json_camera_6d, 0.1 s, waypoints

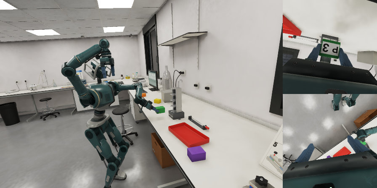R -226 -132 922, 9 97 24, 27 -25 93, 110. L 143 151 1236, 83 48 29, -21 -22 95, 56. Base. Camera 1463, -9 -97 -24
{"right": {"position": [-0.226, -0.132, 0.922], "rotation": [-0.959, 0.022, 0.281, 0.267, -0.255, 0.929], "gripper": 0.110}, "left": {"position": [0.143, 0.151, 1.236], "rotation": [-0.517, 0.852, 0.082, -0.208, -0.218, 0.954], "gripper": 0.056}, "base": [0.000, 0.000, 0.000]}

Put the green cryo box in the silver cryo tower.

{"right": {"position": [-0.226, -0.132, 0.923], "rotation": [-0.959, 0.022, 0.282, 0.267, -0.254, 0.930], "gripper": 0.110}, "left": {"position": [0.149, 0.128, 1.235], "rotation": [-0.516, 0.852, 0.088, -0.201, -0.221, 0.954], "gripper": 0.044}, "base": [0.000, 0.000, 0.000]}
